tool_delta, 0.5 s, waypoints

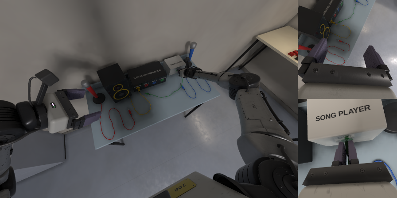R 274 682 610, -31 64 71, 92 0 40, 10. L -201 302 126, 53 67 52, 66 6 -75, 94. Camera 743, 0 90 44, 100 0 0

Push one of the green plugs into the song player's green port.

R514503509499502500490 L501498500500500500500
